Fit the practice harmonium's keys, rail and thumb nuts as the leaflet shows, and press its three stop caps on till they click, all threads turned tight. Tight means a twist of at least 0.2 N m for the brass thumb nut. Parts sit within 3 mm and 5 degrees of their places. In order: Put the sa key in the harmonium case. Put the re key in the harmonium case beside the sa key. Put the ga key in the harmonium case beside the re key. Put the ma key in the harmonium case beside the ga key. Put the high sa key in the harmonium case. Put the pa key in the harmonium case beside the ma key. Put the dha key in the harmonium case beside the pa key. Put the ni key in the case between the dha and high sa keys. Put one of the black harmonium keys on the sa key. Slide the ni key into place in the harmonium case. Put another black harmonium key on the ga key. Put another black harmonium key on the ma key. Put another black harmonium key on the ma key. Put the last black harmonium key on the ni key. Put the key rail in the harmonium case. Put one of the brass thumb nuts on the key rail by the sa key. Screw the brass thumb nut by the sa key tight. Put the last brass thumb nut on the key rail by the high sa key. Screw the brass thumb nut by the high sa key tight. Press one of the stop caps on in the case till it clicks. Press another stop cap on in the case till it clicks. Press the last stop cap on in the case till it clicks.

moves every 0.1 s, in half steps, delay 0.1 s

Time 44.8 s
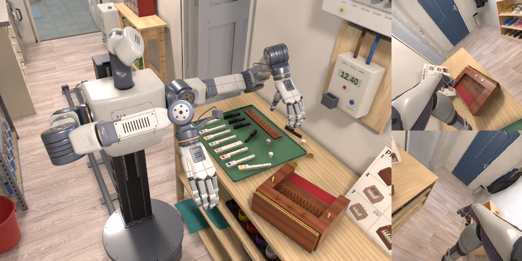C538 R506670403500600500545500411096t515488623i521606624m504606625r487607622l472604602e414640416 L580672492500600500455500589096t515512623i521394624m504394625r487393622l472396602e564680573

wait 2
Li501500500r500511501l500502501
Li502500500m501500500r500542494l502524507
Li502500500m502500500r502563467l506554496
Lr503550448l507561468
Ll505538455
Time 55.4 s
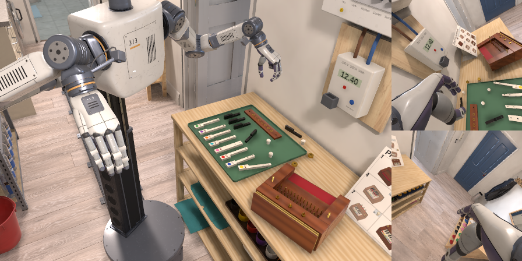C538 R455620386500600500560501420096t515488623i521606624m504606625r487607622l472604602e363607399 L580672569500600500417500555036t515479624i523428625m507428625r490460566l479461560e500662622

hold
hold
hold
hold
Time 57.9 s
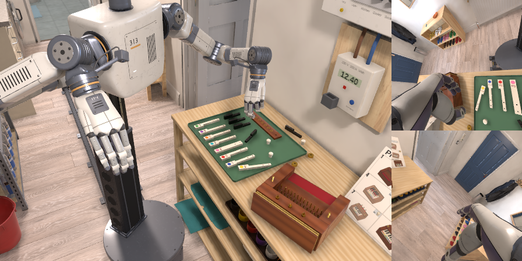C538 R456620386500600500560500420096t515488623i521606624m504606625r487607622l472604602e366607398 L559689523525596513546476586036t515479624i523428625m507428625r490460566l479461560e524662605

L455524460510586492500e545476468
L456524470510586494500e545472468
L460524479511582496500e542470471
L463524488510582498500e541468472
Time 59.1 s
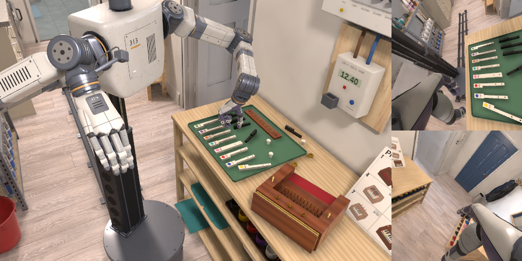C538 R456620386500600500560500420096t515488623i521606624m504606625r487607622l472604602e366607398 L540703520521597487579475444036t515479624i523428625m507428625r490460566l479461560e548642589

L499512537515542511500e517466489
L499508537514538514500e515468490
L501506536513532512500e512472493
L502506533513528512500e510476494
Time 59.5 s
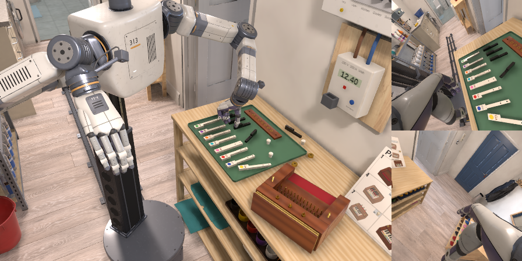C538 R456620386500600500560500420096t515488623i521606624m504606625r487607622l472604602e366607398 L539705528509599492561488421036t515479624i523428625m507428625r490460566l479461560e552635586

L503504529511522511500e509478495
L503502525508518510500e507482495
L503500520507514506500e506486498
L501500515506510504500e504492499
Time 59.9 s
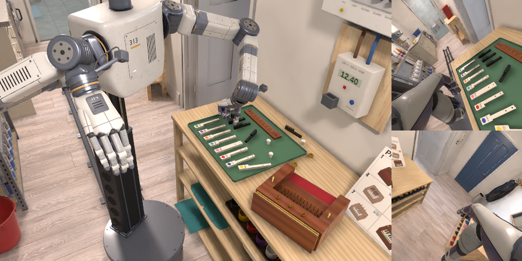C538 R456620386500600500560500420096t515488623i521606624m504606625r487607622l472604602e366607398 L539706534501600498548497413036t515479624i523428625m507428625r490460566l479461560e553631586

L501500508e503494497
hold
L500500500500500500500
L500500500
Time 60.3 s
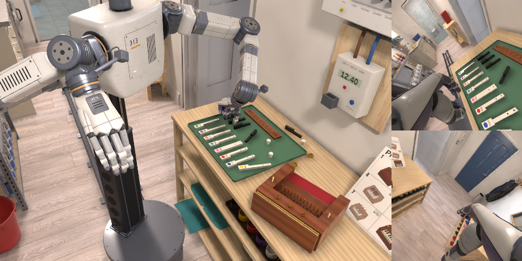C538 R456620386500600500560500420096t515488623i521606624m504606625r487607622l472604602e366607398 L539706535500600500545500411036t515479624i523428625m507428625r490460566l479461560e554629585

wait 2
L500508500
L500520500
L500544500
L500568500
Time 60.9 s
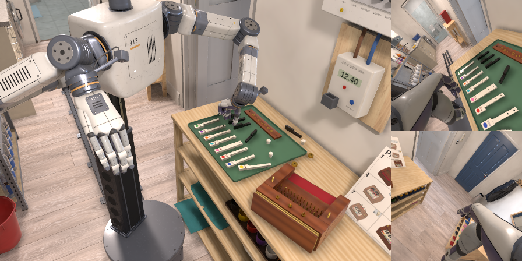C538 R456620386500600500560500420096t515488623i521606624m504606625r487607622l472604602e366607398 L540708535500600500546500411036t515479624i523428625m507428625r490460566l479461560e554630585

L500592500503500501500
L500608500
L499614498
L500612500500502500500
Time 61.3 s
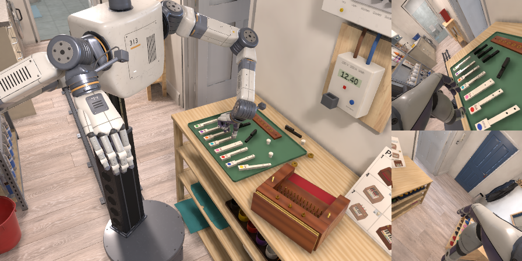C538 R456620386500600500560500420096t515488623i521606624m504606625r487607622l472604602e366607398 L540728535499600502546502411036t515479624i523428625m507428625r490460566l479461560e552639580

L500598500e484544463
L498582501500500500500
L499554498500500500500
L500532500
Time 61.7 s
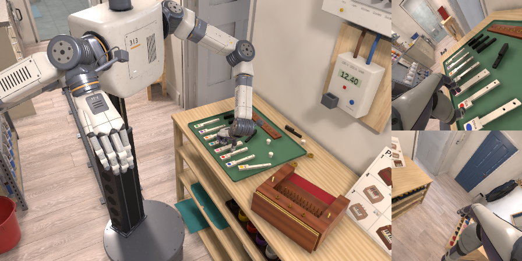C538 R456620386500600500560500420096t515488623i521606624m504606625r487607622l472604602e366607398 L539747535499600502545502411036t515479624i523428625m507428625r490460566l479461560e548648572

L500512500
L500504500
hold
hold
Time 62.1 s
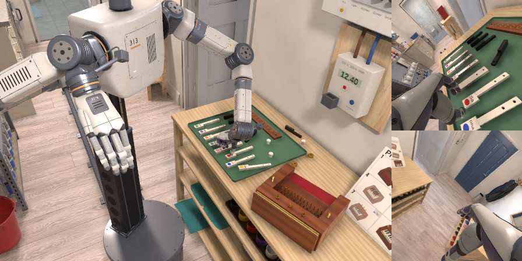C538 R456620386500600500560500420096t515488623i521606624m504606625r487607622l472604602e366607398 L540750535499600502545502411036t515479624i523428625m507428625r490460566l479461560e547651571

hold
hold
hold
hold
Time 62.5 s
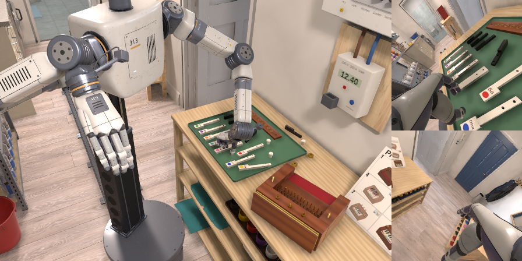C538 R456620386500600500560500420096t515488623i521606624m504606625r487607622l472604602e366607398 L540750535499600502545502411036t515479624i523428625m507428625r490460566l479461560e547651571

hold
L505490502
L513484506
L523488510
L529500515500498500500
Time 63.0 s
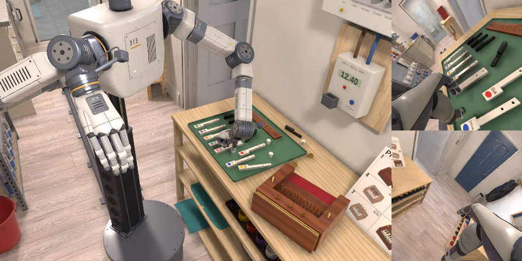C538 R456620386500600500560500420096t515488623i521606624m504606625r487607622l472604602e366607398 L541748536499600502545502411036t515479624i523428625m507428625r490460566l479461560e548650572

L527510513
L518516508
hold
L503504501
